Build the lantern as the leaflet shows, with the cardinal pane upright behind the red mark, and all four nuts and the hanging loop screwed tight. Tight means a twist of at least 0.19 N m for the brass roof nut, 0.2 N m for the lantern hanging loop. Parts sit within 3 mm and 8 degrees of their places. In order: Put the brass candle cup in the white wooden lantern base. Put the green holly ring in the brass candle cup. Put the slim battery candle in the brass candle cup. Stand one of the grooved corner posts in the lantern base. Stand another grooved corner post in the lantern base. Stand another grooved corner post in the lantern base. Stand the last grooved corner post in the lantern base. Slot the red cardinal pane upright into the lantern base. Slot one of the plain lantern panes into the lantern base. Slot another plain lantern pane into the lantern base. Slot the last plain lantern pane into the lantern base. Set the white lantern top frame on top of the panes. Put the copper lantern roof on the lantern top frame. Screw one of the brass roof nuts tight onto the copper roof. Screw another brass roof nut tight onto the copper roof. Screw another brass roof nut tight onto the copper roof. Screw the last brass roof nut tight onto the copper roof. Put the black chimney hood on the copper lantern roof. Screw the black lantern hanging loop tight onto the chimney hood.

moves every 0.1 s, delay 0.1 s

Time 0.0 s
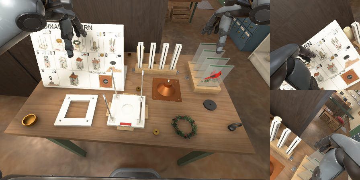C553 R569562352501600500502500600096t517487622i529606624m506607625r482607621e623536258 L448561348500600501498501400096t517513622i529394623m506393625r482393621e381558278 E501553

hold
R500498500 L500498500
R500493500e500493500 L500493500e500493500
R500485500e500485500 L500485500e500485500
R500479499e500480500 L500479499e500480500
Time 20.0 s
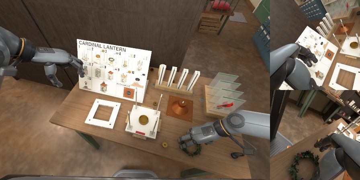C553 R566650288501600500400501495096t517487622i529606623m506607625r487541567e626540241 L434583326501600501421502439064t517494624i527413625m506413625r487460567e384592249 E501553

R501499500 L460494479499510501500e483477468
L471500486499507500500e491487478
L482504492499505500500
L492504496
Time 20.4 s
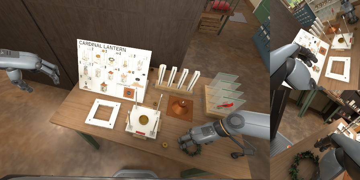C553 R566650288501600500400501496096t517487622i529606623m506607625r487541567e626539241 L418582318501600502413502451064t517494624i527413625m506413625r487460567e379587239 E501553

hold
L500500500
hold
R500502500t500503501i500497501m500497500
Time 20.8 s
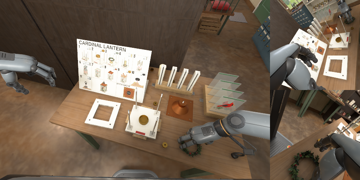C553 R566650287501600500400501496096t517487622i529606623m506607625r487541567e626539241 L417582317501600501413501451064t517494624i527413625m506413625r487460567e379587238 E501553

R500509500t500505501i500496501m500495500
R500516501m500495500
R500518501t500503501i499494500m500495500
R500515500t500506500i499494500m500495500
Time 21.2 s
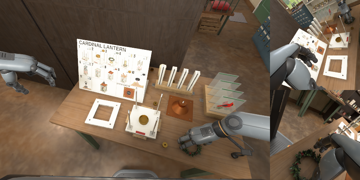C553 R567655288501600500400501496094t517492623i529602625m506602625r487541567e627545242 L418582317501600501413501451064t517494624i527413625m506413625r487460567e379587238 E501553

R500509499501500500500t500507500m500495500
Rt500506500i499495500m500495500
Rt500505500i499495500m500495500
Rt500501500i499495500m500499500
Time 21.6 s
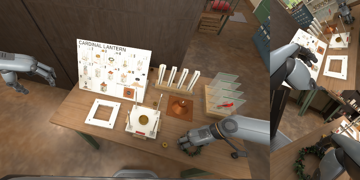C553 R567658288501600501400501496082t517498623i528594625m506597624r487541567e627547242 L418582317501600501413501451064t517494624i527413625m506413625r487460567e379587238 E501553

Ri500499500m500501500
Rt500510501i500497500m500496500r500500499 L500500500
Rt500518501i500494501m500492500r500500497
Rt500523501i499490501m500489500
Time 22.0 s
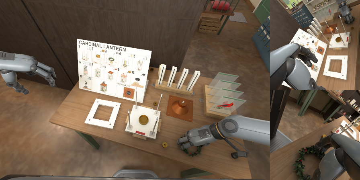C553 R567658288501600501400501496079t517500623i528593625m506597624r487541565e627547242 L417582317501600501413501451064t517494624i527413625m506413625r487460567e379587238 E501553

Rr500500497
Ri499489501m500489500r500500497
Rt502520500r500500497
Rr500500497
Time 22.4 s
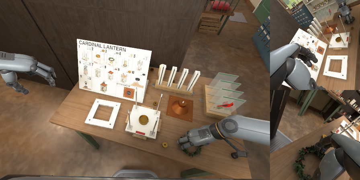C553 R567658288501600501400501496078t516500624i528593625m506596624r487541562e627547242 L417582317501600501413501451064t517494624i527413625m506413625r487460567e379587238 E501553

R500497500
R500486500r500500497
R499472501
R497458502500498500500
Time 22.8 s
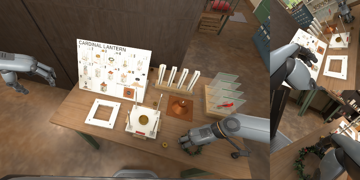C553 R566649288501600501400501495078t516500624i528593625m506596624r487541559e626541241 L417582317501600501413501451064t517494624i527413625m506413625r487460567e379587238 E501553

R495451503500497500500t502520500r500501498
R490455505499494501500
R486461507499492501500
R483463510499490501500r500501499
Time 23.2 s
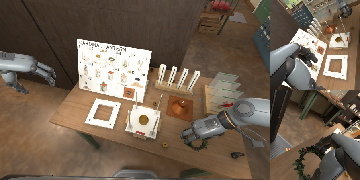C553 R562632290501600501401501488078t517500624i528593625m506596624r487542557e623527240 L417582317501600501413501451064t517494624i527413625m506413625r487460567e379587238 E501553

R476461514499486500500
R467458518500481500500e510537514
R462458521500479500500e511560526
R462460523499479500500e502569542 Le500500500
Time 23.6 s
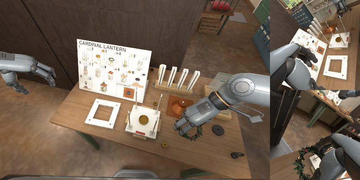C553 R549615297501600501407501463078t517500624i528593625m506596624r486542557e626541246 L417582317501600501413501451064t517494624i527413625m506413625r487460567e379587238 E501553

R460460524500477500500e490560559
R458464524500476500500
R454476526500475500500
R451491526500473500500
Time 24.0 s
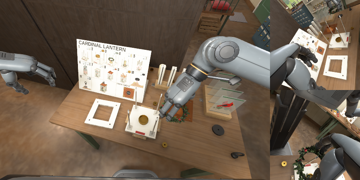C553 R531600308500600501426500433078t517500624i528593625m506596624r486542557e616563275 L417582317501600501413501451064t517494624i527413625m506413625r487460567e379587238 E501553

R455514524500475500500
R462534520500479500500
R472548514500484500500
R482555509501489501500
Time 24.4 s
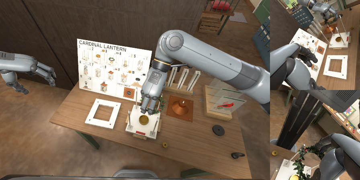C553 R515612317501600499452500412078t517500624i528593625m506596624r486542557e596574294 L418582317501600501413501451064t517494624i527413625m506413625r487460567e380587238 E501553

R491559505501494501500e486521500
R497559502501498501500e492519495 L501500500
R500556500 L501500500
R501550499501500501500
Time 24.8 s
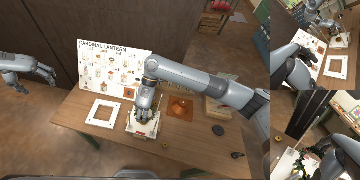C553 R512640319501600499457500410078t517500624i528593625m506596624r486542557e590583293 L418582317501600501413501451064t517494624i527413625m506413625r487460567e379587238 E501553

R501539499
R500525500 L499500499
R499512500
hold
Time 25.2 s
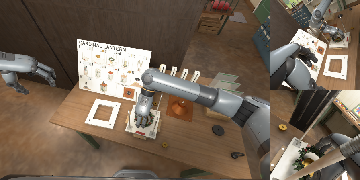C553 R512649319500600500457500410078t517500624i528593625m506596624r486542557e588587292 L417582317501600501413501451064t517494624i527413625m506413625r487460567e379587238 E501553

hold
hold
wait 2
R501501500
R501502501
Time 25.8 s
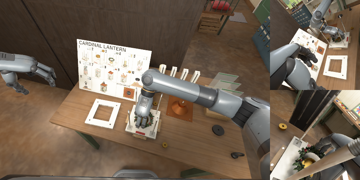C553 R512649319500600500457500410078t517500624i528593625m506596624r486542557e588587292 L417582317501600501413501451064t517494624i527413625m506413625r487460567e379587238 E501553

R501503501500501500500
R500505501
R500506500
R500505500
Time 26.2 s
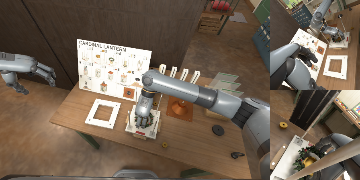C553 R512652319500600500457500410078t517500624i528593625m506596624r486542557e588588291 L417582317501600501413501451064t517494624i527413625m506413625r487460567e379587238 E501553

R500504500
R500505500
R500505500
R500505500
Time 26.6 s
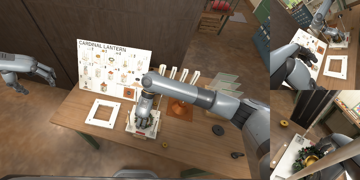C553 R512654319500600500456500410078t517500624i528593625m506596624r486542557e587589291 L417582317501600501413501451064t517494624i527413625m506413625r487460567e379587238 E501553

R500504500
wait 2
R500500500t501512500i499493500m500493500
Rt500502500i500499500m500499500
Rt500499500i500501500m500501500
R500499500t500499500i500502500m500502500
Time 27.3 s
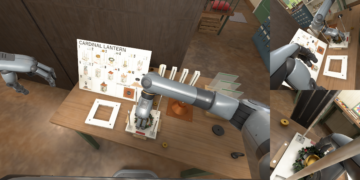C553 R512655319500600500456500410080t517498623i528594625m506597624r486542557e587589291 L417582317501600501413501451064t517494624i527413625m506413625r487460567e379587238 E501553

Rt500499500i500502500m500502500
R500499500t500498500i500503500m500503500
Rt500492500i501507500m500507500r500499503
R500497500i500505500m500507500r500499505
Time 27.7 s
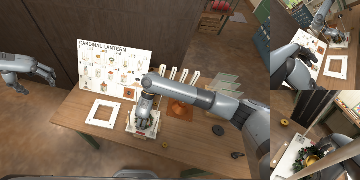C553 R512654319500600500456500410092t516493623i528600625m506603625r487542558e587589291 L417582317501600501413501451064t517494624i527413625m506413625r487460567e379587238 E501553

R500489500i500503500m500503500r500500506
R500481500i500503500r500499506
R500485500r500499505
Rr500499504
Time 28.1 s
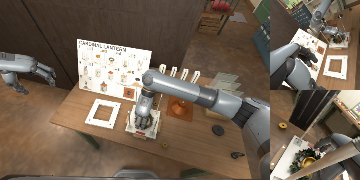C553 R512649319500600500456500410096t517490623i529603624m506604624r487541564e588587292 L417582317501600501413501451064t517494624i527413625m506413625r487460567e379587238 E501553

hold
hold
R500487500t500509501i499493501m500494500
R500472500t500514501i499487501m500489500
R501458502500502500500t500514500i499487500m500488500
